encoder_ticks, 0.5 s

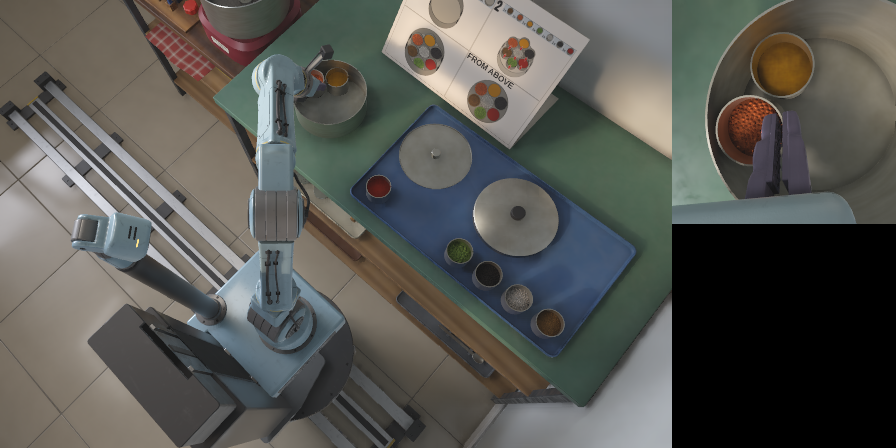R joints -5 14 42 93 -61 64 -137, 522 272 67, 60 -1 -80, 3 -100 3, 3. Torso joints 186. Base. Camera 54 -316 1166, 20 27 -94, 69 -73 -6
1990,2213,2522,3110,1357,2781,490,3,186,0,0,2048

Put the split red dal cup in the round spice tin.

1986,2223,2516,3135,1345,2750,527,0,186,0,0,2048
